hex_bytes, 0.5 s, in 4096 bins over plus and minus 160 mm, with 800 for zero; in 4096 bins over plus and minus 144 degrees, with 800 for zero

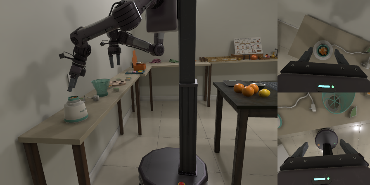R -170 136 1255, 0 100 0, 25 0 97, 110. L -368 205 926, -40 91 -6, -15 0 99, 76. Base. Camera 383, -2 26 96, 100 6 0

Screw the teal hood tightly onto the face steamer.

7FC80672880080080000085D7FE7398008008004F1800800800
